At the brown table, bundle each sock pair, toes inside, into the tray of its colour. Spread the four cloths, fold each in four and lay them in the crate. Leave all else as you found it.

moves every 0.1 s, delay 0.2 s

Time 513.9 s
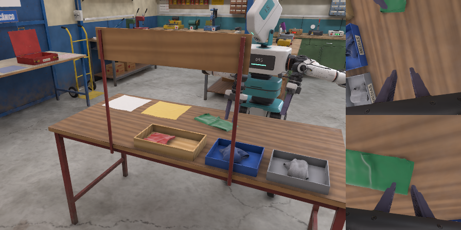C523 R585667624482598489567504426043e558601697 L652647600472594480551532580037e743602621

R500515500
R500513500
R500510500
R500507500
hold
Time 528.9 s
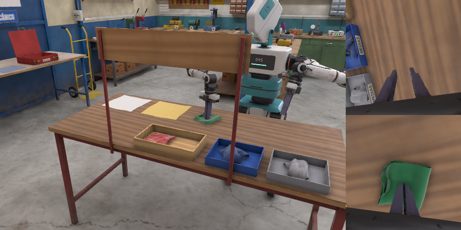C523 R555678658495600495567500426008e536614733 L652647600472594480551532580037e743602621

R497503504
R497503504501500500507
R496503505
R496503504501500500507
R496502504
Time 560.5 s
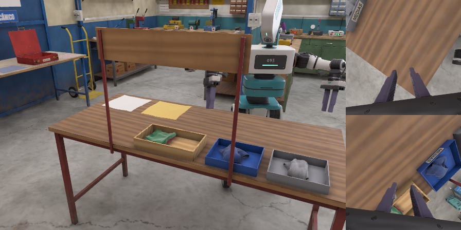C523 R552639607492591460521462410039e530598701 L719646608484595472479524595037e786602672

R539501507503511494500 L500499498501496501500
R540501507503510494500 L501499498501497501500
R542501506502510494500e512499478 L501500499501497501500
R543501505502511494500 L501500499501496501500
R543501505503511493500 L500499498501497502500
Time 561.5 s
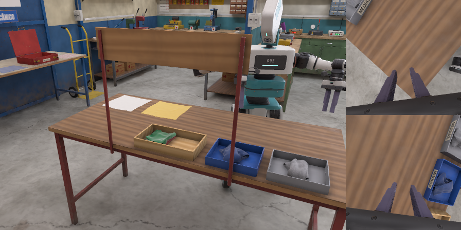C523 R599641613499595470474471408039e543601677 L719646607483595474466519592037e786603671

R547504501502511494500 L500500499501497501500
R547504500502510494500e530502478 L500500499501497501500
R544504499502509494500e527501482 L501500499501497501500
R538504499501508495500 L501500500501497501500
R528504499501506496500 L500500500500498501500
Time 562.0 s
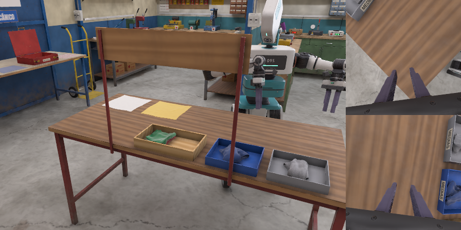C523 R625643614503597474452479415039e559602663 L719646606483595474459517590037e785603670

R519503499501504497500 L500500500500499501500
R510501500
hold
hold
hold
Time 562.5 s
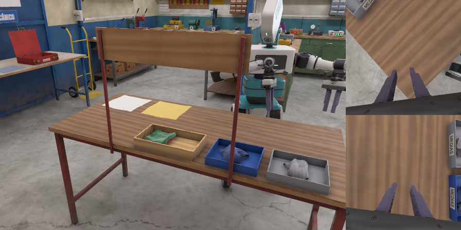C523 R639644613506597476442484420039e569603657 L720646606482595475456515589037e786602671

B500500502
B498500508
B496500516
L500500500 B494500524
R501500500 L501500500 B492500532
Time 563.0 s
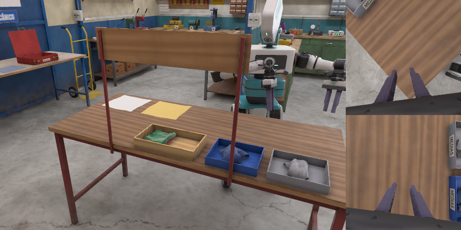C523 R640644613507597476443484419039e569603657 L721646607482595475455515588037e786602672

B490500540
R501500500 B489499547
B487499554
R501500500 B485499560
L501500501 B484499565
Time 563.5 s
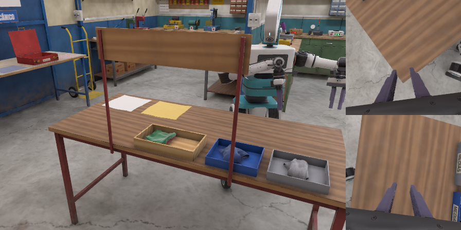C523 R657644615510597477455484412039e581604649 L738646620486595472444515581037e794602694

B483499569
B483499573
B482499577
B481499579
B480498580
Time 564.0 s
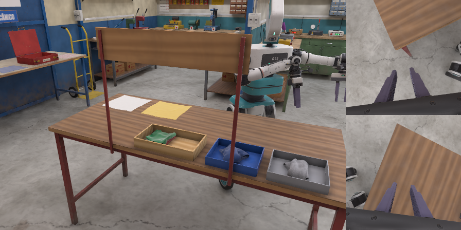C523 R687644626516597480479484404039e605603640 L764646652493595470425515564037e799602737

B480498580
B481499580
B482499578
B482499576
B482499573
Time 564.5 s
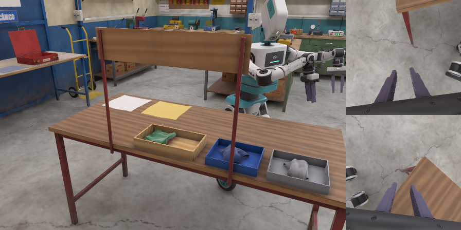C523 R718644649521597486509484402039e636603637 L784646697503595469409515538037e791602789

B483499570
B484499565
B486499559
B487499553
L500500499 B489499547
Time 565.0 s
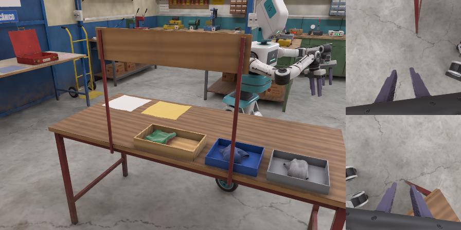C523 R739644677524597492536484408039e663603643 L789646741511595471402515512037e770602832

B490500540
R500500499 B492500532
B494500524
R499500499 L500500499 B497500515
L500500498 B499500507
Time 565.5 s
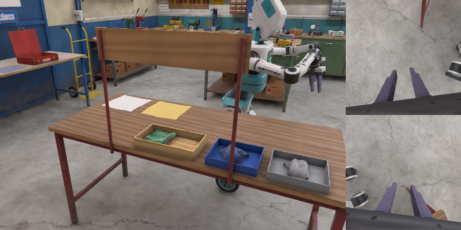C523 R747644696525597496551484416039e679603650 L785646768516595473401515495037e752603854

R500500499 B497500502
B492500500
B484500500
B476500500
B469500500
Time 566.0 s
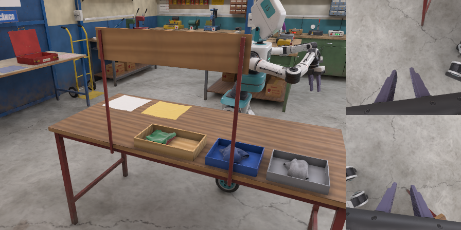C523 R747645700525597497554484417039e680603651 L784646772517595474401515492037e747603858

B463500500
B457500500
B451500501
B446500501
B442500500
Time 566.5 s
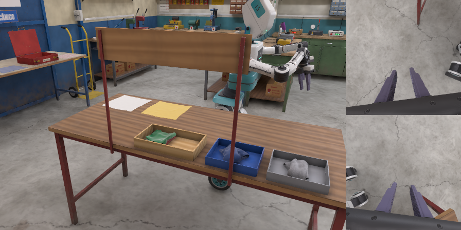C523 R731644708525597497553484417039e664603659 L767646781517595474401515492037e731603866

B438500500
B435500500
B433500500
B431500501
B430500501
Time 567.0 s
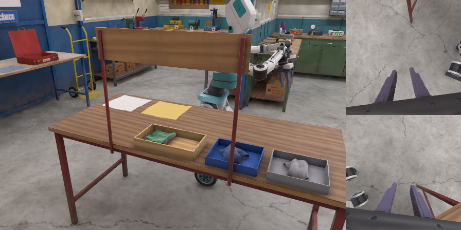C523 R701644723525597497554484417039e634603674 L737646796517595474402515492037e701603881

B430500500
B431500500
B432500501
B435500501
B438500500
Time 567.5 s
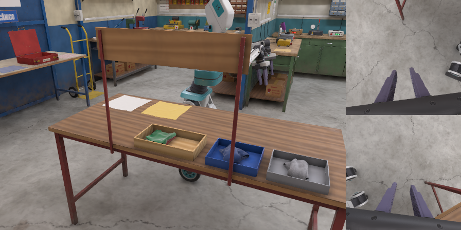C523 R666644741525597497554484417039e599603692 L703646813517595474402515492037e667603898

B442500500
B446500500
B451500500
B457500500
B464500501
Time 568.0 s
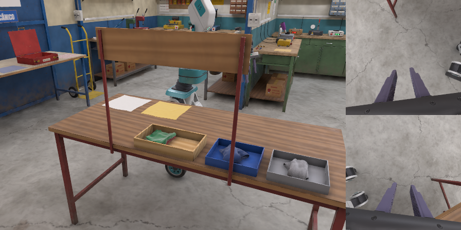C523 R636644756525597497554484417039e569603707 L672646829517595474402515492037e636603914

B470500501
B477500500
B484500500
B491500500
B497500499
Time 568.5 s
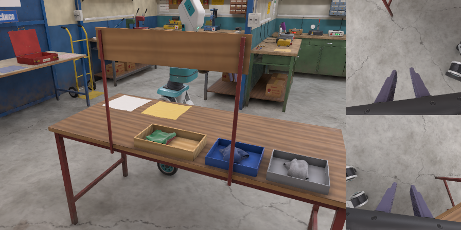C523 R619644765525597497554484417039e552603715 L655645837517595474402516491037e619603922

B500500494
B501500488
B500500481
B499500475
R499500499500501500500 B499500468
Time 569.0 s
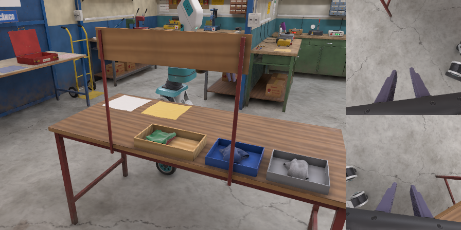C523 R616644763525597497552484416039e548603716 L653646836517595474401515493037e619603921

L500500499 B500500462
B500500456
B500500451
B500500446
B500500441
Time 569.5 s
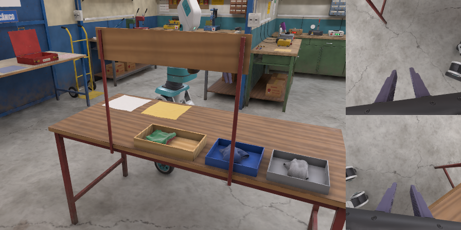C523 R606644750524597493540484410039e532603712 L652646817513595472401515506037e629603907

B500500436
B500500432
L499500499 B500500429
B500500426
B500500423
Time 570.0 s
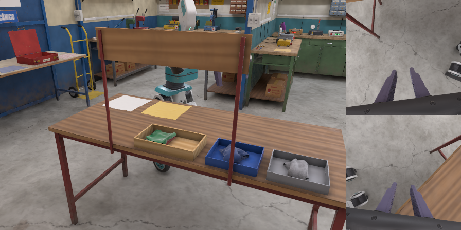C523 R584644731522597488518484403039e503604711 L645646785506595470406515529037e643603877

R499500500 B500500420
B500500419
L500499500 B500500418
B500500417
B500500417
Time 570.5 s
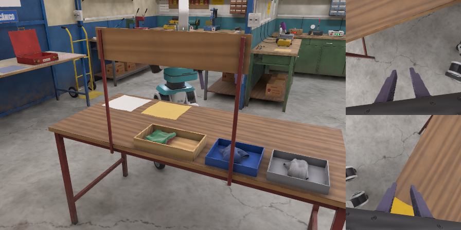C523 R550644715518597482488484402039e467604720 L624646748497595469419515556037e651603837

B500500418
L500500500 B500500420
B500500421
B500500423
B500500425
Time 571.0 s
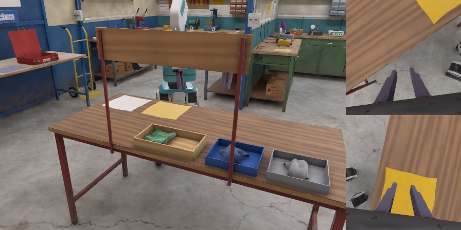C523 R511644710511597477458484411039e434604740 L592646718487595472440515579037e645603793

B500500429
B500500433
B500500437
B500500441
L501500500 B500500445
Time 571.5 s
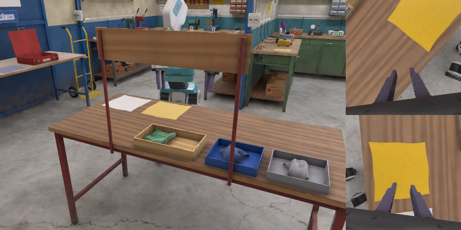C523 R477644716504597475435484426039e411604766 L556646700480595477465515592037e628603758

B500500451
R501500499 B500500457
B500500463
B500500468
B500500475
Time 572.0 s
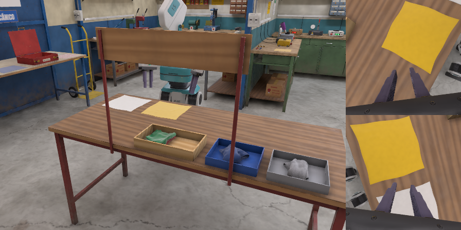C523 R454644725499597475421484441039e400604788 L529646694476595481484515598037e611603737

L501500500 B500500482
B500500488
R501500500 L501500500
hold
hold
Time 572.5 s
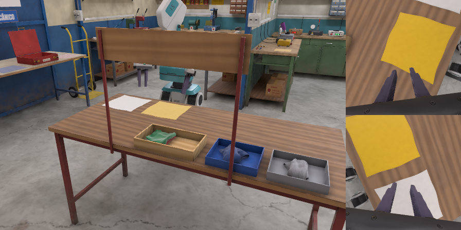C523 R444644731497597475416484448039e397604799 L517646694474595483493515599037e602603729

hold
hold
R500502496500501499500 L499502497500499500500
R501505491 L497505493501498500500
R501508485500502498500 L495508489502498501500
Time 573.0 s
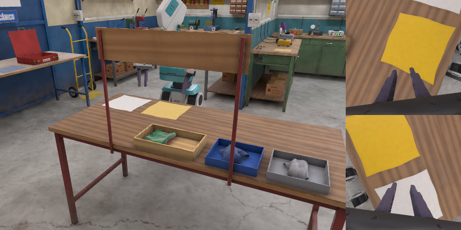C523 R445644731497597475416484448039e397604799 L517646694474595483493515599037e602603729

R501510481500503497500 L494509485502497501500
R502512477499503497500 L492511482502496501500
R502514474499503496500 L491513480503496502500
R502514472499504496500 L491513479503495502500
R502514472499504496500 L491513479503495501500
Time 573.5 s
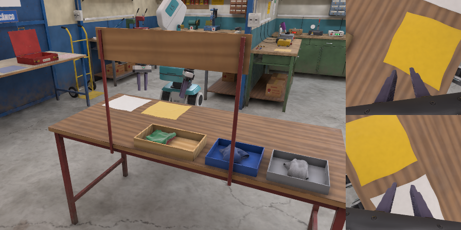C523 R445650721501597475413488452039e400606795 L513651686473595486487511599037e598605726

R502514472499504496500 L490513480502495501500
R501514472499504496500 L490513480502495502500
R502514473499504496500 L491513479503495502500
R502514473499504496500 L491513479503496501500
R502513472499504496500 L491513479502496501500
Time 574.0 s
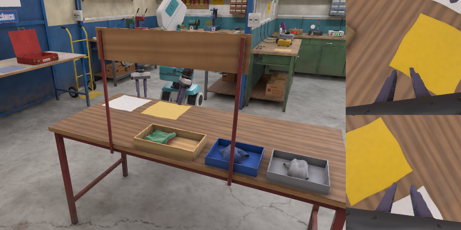C523 R446658705506596474409495459039e408609789 L508658674472595490478504597037e589608723

R502513472498503496500 L491513479502495501500
R502512475498503497500 L492512482502495501500
R502510478499503497500 L493510484501496501500
R501506483499503498500 L495507488501497501500
R501504489499502499500 L497505492501498501500
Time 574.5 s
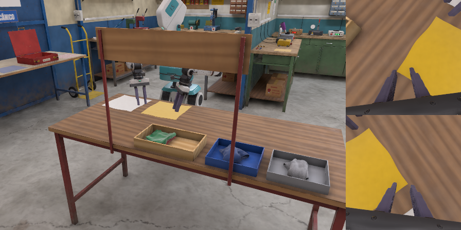C523 R447666691512596473406502465039e419610782 L503665664471595493470498595037e577610720

R500503494 L498502496
hold
R500500500
L500500500
hold
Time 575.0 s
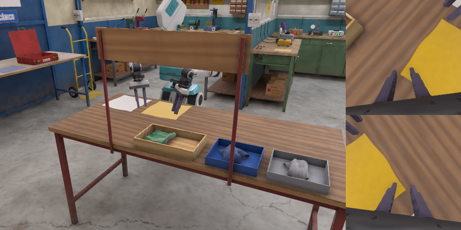C523 R447667687513595472406503467039e425609779 L501667661470595493468497595037e573611719

R500502500 L500502500
R500505501 L500505500
R500508501 L500508500
R500510501 L500510500
R500511501 L499512500
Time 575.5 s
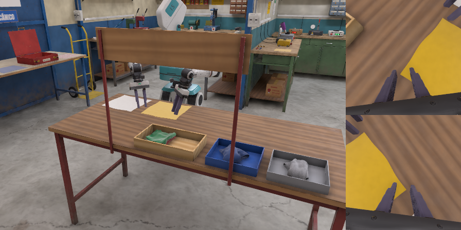C523 R447669687513595472406503467039e425610780 L502669660470595493467497595037e573611719

R500513501 L499514500
R500513501 L500513501
R500511501 L500511501e503500501
R500508501 L500508500e502500501
R500506501 L500505499
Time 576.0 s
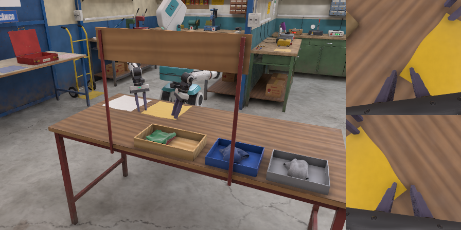C523 R447675688513595472406503467039e425613780 L501675661470595493468497595037e573614720

hold
hold
hold
R500500500 L500500500
R500501499 L500502500
R500502499 L499503500
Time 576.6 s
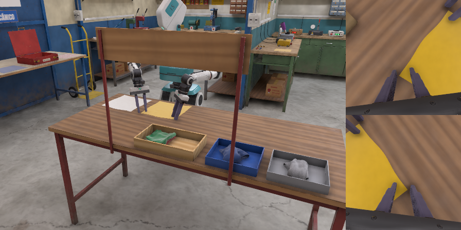C523 R447677688513595472406503467039e425614781 L501677661470595493468497595037e573614720

L499503500
R500502500 L499503500
L499504500
R501501500500500499493 L499504501500499500495
R503501500 L498504502
